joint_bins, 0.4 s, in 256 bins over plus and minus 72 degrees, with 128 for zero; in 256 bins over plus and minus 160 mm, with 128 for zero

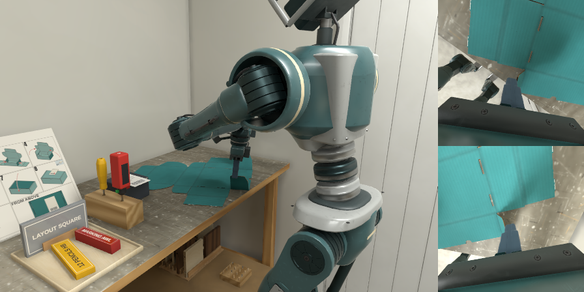R joints 42 34 -29 71 47 -94 -22, 550 -335 78, 8 6 -100, 56 -83 -1, 0. L joints 63 1 -88 87 58 -93 121, 380 -74 78, 8 6 -99, 57 -82 0, 0. Torso joints 440. Base. Camera -367 804 507, 66 -70 -27, -73 -69 0

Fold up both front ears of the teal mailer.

123 124 128 135 132 122 136 0 126 119 130 109 124 142 119 0 128 128 128 128
